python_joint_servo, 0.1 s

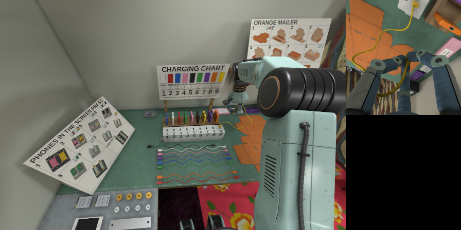R joints 17 31 73 -11 67 -4, 530 -225 204, -7 -22 -97, 99 -15 -3, 1, tips 0 -3 145, 15 7 144, -3 6 146. Torso joints 244. Base. Camera 55 200 695, 70 -8 -71, -12 -99 0
arm.servo_j([0.300, 0.549, 1.269, -0.200, 1.177, -0.072])
arm.gripper.move(0.001)
arm.move_thumb(0.000, -0.003, 0.145)
arm.move_index(0.015, 0.007, 0.144)
arm.move_middle(-0.003, 0.006, 0.146)
torso.move(0.244)
base.move(0.000, 0.000, 0.000)

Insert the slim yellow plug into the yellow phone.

arm.servo_j([0.215, 0.610, 1.148, -0.229, 1.250, -0.390])
arm.gripper.move(0.027)
arm.move_thumb(0.000, 0.021, 0.128)
arm.move_index(-0.010, -0.006, 0.126)
arm.move_middle(0.026, -0.015, 0.117)
